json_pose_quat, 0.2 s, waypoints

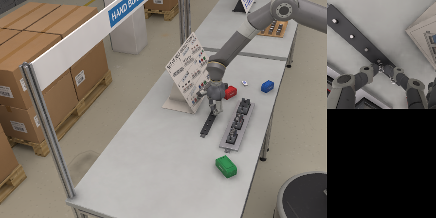R 595 -338 899, 0 -7 -100, 8 -99 7, 9, tips 0 -18 176, 30 119 162, 0 15 178, -30 119 162. Base. Camera 1157 1015 2028, -17 -78 -60, -96 27 -7
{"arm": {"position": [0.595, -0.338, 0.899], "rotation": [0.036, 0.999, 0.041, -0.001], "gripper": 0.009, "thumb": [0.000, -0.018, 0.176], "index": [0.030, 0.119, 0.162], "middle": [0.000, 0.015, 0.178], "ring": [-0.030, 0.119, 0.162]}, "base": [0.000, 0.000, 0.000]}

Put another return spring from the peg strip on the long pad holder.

{"arm": {"position": [0.595, -0.338, 0.901], "gripper": 0.000, "thumb": [0.000, -0.012, 0.174], "index": [0.030, 0.110, 0.168], "middle": [0.000, 0.008, 0.176], "ring": [-0.030, 0.111, 0.167]}}
